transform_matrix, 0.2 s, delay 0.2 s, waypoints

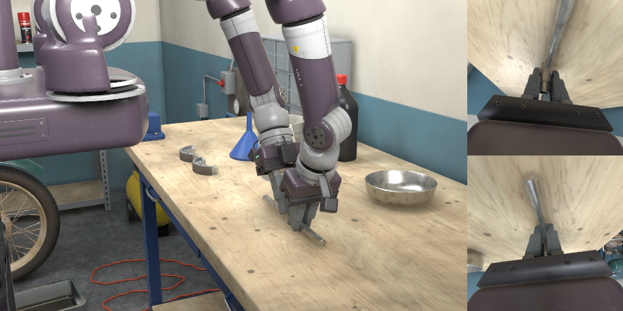R 429 -61 17, 1 42 -91, -100 0 -1, 12. L 429 -27 35, -1 -51 -86, 100 0 -1, 23. Camera -28 -923 432, 34 90 -28, 93 -36 -2
right matrix: -0.001 -1.000 0.006 0.429 -0.906 0.004 0.423 -0.061 -0.423 -0.005 -0.906 0.017; gripper: 0.012
left matrix: -0.003 1.000 -0.005 0.429 0.862 0.000 -0.508 -0.027 -0.508 -0.006 -0.862 0.035; gripper: 0.023

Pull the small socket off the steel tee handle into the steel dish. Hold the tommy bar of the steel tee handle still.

right matrix: -0.005 -1.000 0.013 0.429 -0.902 0.010 0.431 -0.061 -0.431 -0.010 -0.902 0.011; gripper: 0.000
left matrix: -0.001 1.000 0.005 0.430 0.860 0.003 -0.510 -0.028 -0.510 0.003 -0.860 0.045; gripper: 0.000
